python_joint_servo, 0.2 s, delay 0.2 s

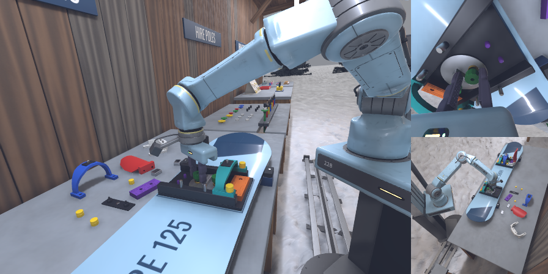R joints -30 65 -64 92 42 77 88, 621 -57 77, 0 -1 -100, 34 -94 1, 32. Torso joints 568. Base. Camera 715 425 325, -25 -92 -30, -96 28 -7
arm.servo_j([-0.523, 1.137, -1.124, 1.609, 0.730, 1.348, 1.530])
arm.gripper.move(0.032)
torso.move(0.568)
base.move(0.000, 0.000, 0.000)

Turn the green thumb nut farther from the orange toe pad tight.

arm.servo_j([-0.430, 1.015, -0.879, 1.564, 0.560, 1.179, 0.837])
